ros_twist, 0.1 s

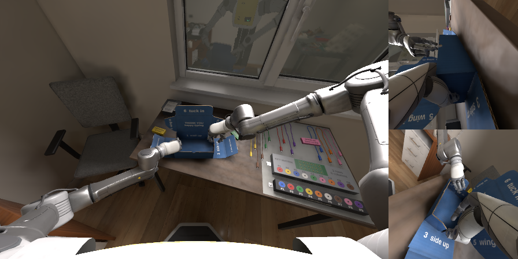R 574 -117 105, 11 -7 -99, 12 99 -6, 12, tips 15 31 134, 17 71 136, 7 47 80, -11 44 71. L 608 109 40, 83 0 -56, -10 98 -15, 0, tips 17 -44 134, 18 -56 136, 7 -49 68, -11 -47 60. Base. Head 0 49. Camera 133 2 705, 66 0 -75, 0 -100 0

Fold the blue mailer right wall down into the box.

right_twist: {linear: {x: -0.002, y: -0.139, z: 0.029}, angular: {x: 0.53, y: -0.37, z: 0.08}}
right_gripper: {position: 0.012}
right_thumb: {thumb_x: 0.000, thumb_y: 0.000, thumb_z: 0.000}
right_index: {index_x: 0.000, index_y: 0.000, index_z: 0.000}
right_middle: {middle_x: 0.000, middle_y: 0.000, middle_z: 0.000}
right_ring: {ring_x: 0.000, ring_y: 0.000, ring_z: 0.000}
left_twist: {linear: {x: 0.000, y: -0.005, z: 0.001}, angular: {x: 0.00, y: 0.00, z: 0.00}}
left_gripper: {position: 0.000}
left_thumb: {thumb_x: 0.000, thumb_y: 0.000, thumb_z: 0.000}
left_index: {index_x: 0.000, index_y: 0.000, index_z: 0.000}
left_middle: {middle_x: 0.000, middle_y: 0.000, middle_z: 0.000}
left_ring: {ring_x: 0.000, ring_y: 0.000, ring_z: 0.000}
cmd_vel: {linear: {x: 0.000, y: 0.000}, angular: {z: 0.00}}
head: {pan: 0.00, tilt: 0.00}
